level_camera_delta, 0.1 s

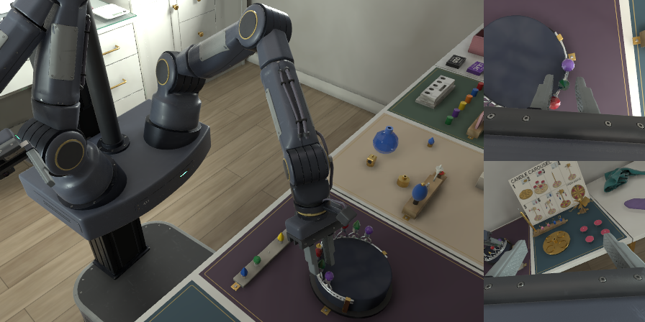R -383 508 493, 62 36 -70, -78 27 -56, 110. L 164 710 510, 20 93 -30, -84 0 -54, 31. Base. Camera 809, 0 65 76, 100 0 0

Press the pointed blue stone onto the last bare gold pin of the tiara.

R500500500500500500500 L499490500500500500500 B500500500
